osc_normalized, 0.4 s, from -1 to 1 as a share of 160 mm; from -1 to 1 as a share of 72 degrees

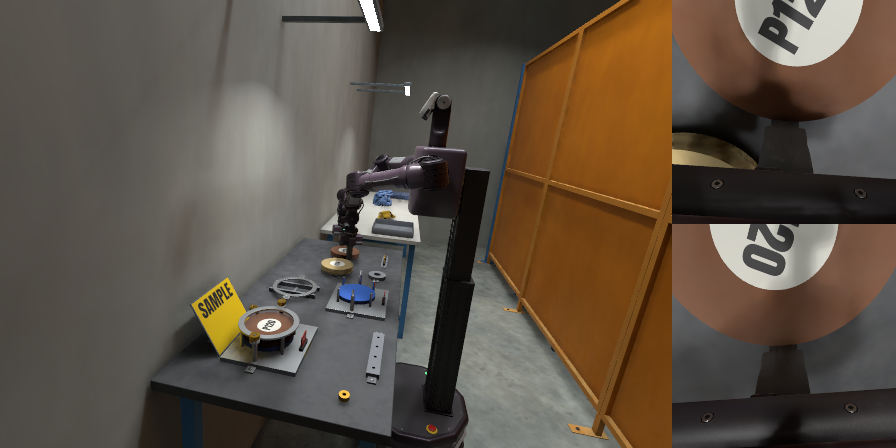R 460 -283 33, 1 -1 -100, 92 40 0, 0. L 394 -126 33, 0 1 -100, -92 -40 0, 0. Base. Camera 180 1460 624, 17 -95 -25, -98 -20 7

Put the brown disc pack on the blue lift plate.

[-0.005, 0.016, 0.037, 0.000, 0.000, 0.000, 1.00, 0.008, -0.014, 0.033, 0.000, 0.000, 0.000, 1.00, 0.000, 0.000, 0.000]
